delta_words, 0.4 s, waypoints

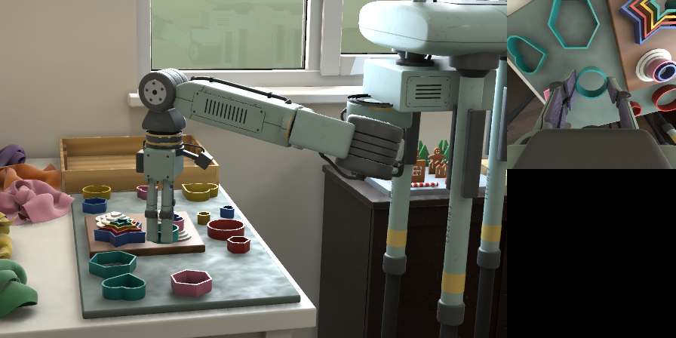R -149 454 1383, -1 100 0, 14 0 99, 51. Base. Camera 547, 1 24 97, 100 -2 0

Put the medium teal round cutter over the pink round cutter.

R right 2 up 14 away 89 ccw 9 close 5 B499500500
